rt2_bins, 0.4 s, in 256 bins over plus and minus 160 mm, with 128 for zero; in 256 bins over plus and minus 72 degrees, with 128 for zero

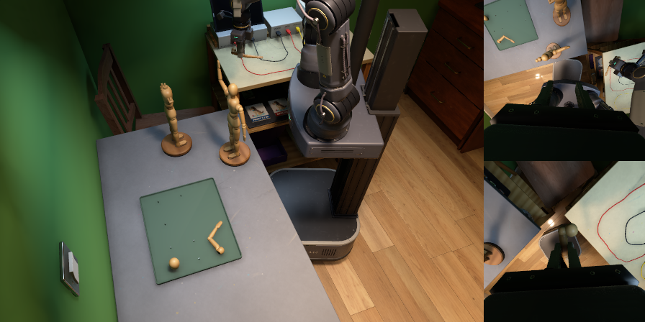R 367 -214 201, 1 -1 -100, -32 -95 1, 12. L 370 74 547, 0 0 -100, 0 -100 0, 44. Base. Camera 336 1092 1088, 2 -64 -77, -100 -2 -1

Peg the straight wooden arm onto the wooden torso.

0 172 156 132 127 108 164 255 128 128 128 128 128 128 153 128 128 128
